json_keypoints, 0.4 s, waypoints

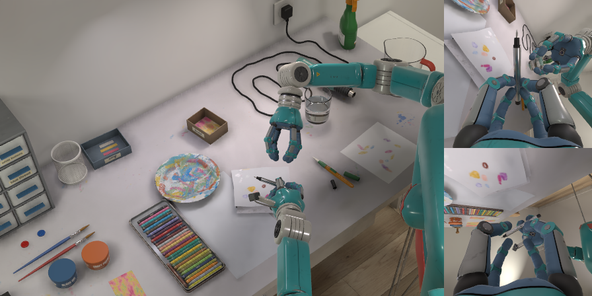R 445 -242 142, 9 80 -59, -56 53 64, 32, tips 0 -23 123, 23 0 123, 0 23 123, -22 0 123. L 432 -161 115, 16 -91 -38, 38 -30 87, 11, tips 0 11 123, 14 0 123, 0 -13 123, -11 0 122. Camera 362 917 1403, 14 -68 -72, -99 -14 -6
{"right": {"points": [434.6, -338.5, 212.7, 460.0, -255.9, 125.5, 431.0, -228.5, 158.4], "thumb": [0.0, -22.5, 122.9], "index": [22.8, 0.0, 123.1], "middle": [0.0, 22.6, 123.0], "ring": [-22.2, 0.0, 123.0]}, "left": {"points": [413.0, -51.7, 160.9, 438.2, -165.8, 129.2, 426.2, -156.5, 101.8], "thumb": [0.0, 11.3, 122.6], "index": [13.7, 0.0, 122.7], "middle": [0.0, -13.4, 122.8], "ring": [-11.4, 0.0, 122.2]}}

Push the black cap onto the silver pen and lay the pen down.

{"right": {"points": [412.6, -330.9, 220.6, 446.7, -255.5, 130.0, 396.2, -245.5, 134.0], "thumb": [0.0, -22.6, 122.9], "index": [22.5, 0.0, 123.0], "middle": [0.0, 22.4, 123.0], "ring": [-22.6, 0.0, 122.7]}, "left": {"points": [412.9, -52.6, 160.1, 435.9, -165.0, 123.5, 428.2, -159.1, 106.0], "thumb": [0.0, -4.3, 113.0], "index": [-8.4, -1.0, 109.7], "middle": [2.0, 8.6, 108.8], "ring": [7.6, -1.0, 110.2]}}
